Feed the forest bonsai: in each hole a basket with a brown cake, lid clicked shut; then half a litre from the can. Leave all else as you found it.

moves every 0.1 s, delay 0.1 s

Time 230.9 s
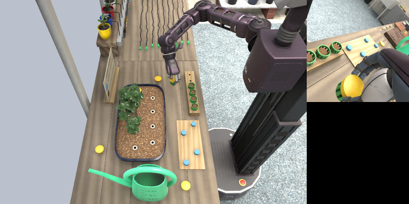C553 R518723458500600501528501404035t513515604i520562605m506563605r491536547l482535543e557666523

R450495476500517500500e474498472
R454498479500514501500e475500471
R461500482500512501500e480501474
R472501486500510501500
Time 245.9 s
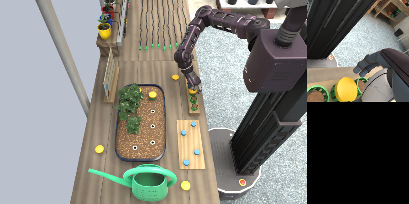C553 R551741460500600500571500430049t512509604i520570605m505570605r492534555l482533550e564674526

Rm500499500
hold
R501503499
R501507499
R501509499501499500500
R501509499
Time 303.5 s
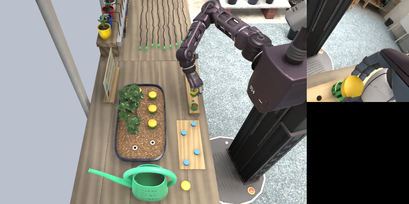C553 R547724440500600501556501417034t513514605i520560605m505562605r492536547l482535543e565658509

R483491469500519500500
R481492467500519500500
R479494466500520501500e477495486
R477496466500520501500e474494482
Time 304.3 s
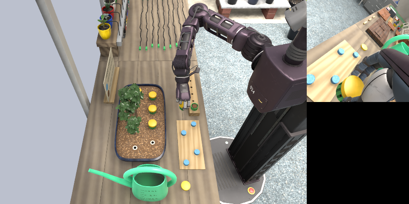C553 R530720413500600501505501400034t513514605i520560605m505562605r492536547l482535543e544654494

R463502461499519500500
R461502462500518501500
R460503463500517501500e475500460
R459503463500517501500
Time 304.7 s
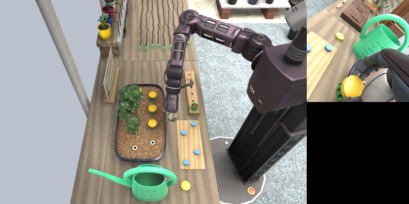C553 R515721398500600500480500402034t513514604i520560605m505562605r492536547l482535543e533655478

R459502465500516500500
R463502470500515500500
R470502475500514501500
R480502482501511501500
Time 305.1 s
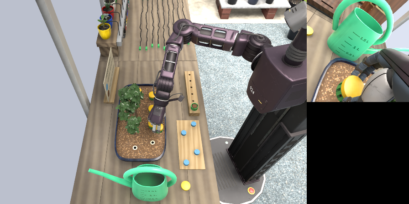C553 R498722383501600500457500410034t513514605i520560605m505562605r492536547l482535543e527656464

R488502489501508501500
R495501495
hold
hold
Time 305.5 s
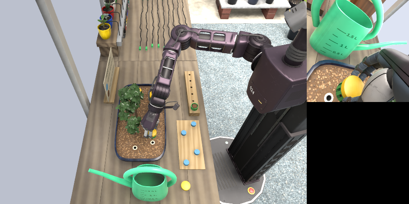C553 R495723380500600501451501413034t513514605i520560605m505562605r492536547l482535543e526657460

hold
hold
hold
R502500500
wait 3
R502507498
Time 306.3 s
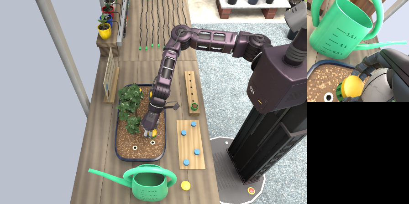C553 R495723380500600501451501413034t513514605i520560605m505562605r492536547l482535543e526657460

R503516498499500500500
R503522498e499511495
R502522499
R501520499
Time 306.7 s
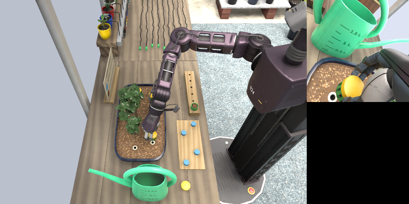C553 R495729379500600500451500413034t513514605i520560605m505562605r492536547l482535543e526661458

R501519499
R501517500
R501515500
R502511499
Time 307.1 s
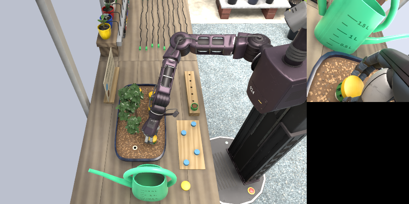C553 R495737379500600500451500413034t513514605i520560605m505562605r492536547l482535543e526666457

R502507499t501514498i499494499m501494498
R501503499t500505500i500498500m500498500
Rt500499500i500501500m500501500
Rt500497500i500503500m499503500
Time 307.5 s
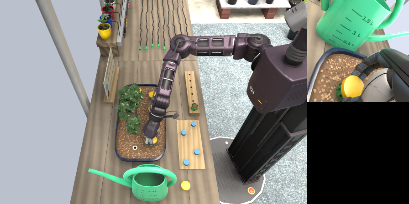C553 R496740379500600500451500413036t513513605i520561606m505563606r492536547l482535543e526667457

Rt500495500i500505500m500505500
Rt500495500i500508500m500506500r500500503l500500501
Rt500498500i500506500r500499503l500498504
Rr500498506l500499504
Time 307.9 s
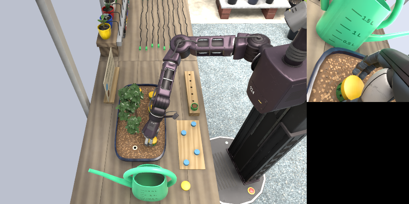C553 R495740379500600500451500413048t513508605i520568606m505569605r492535549l482534544e526667457

Rt500501500r500500504l500499502
Rt500501500m501500500r500500503l500500501
Rr500500503l500500501
Rr500500502l500500502
hold
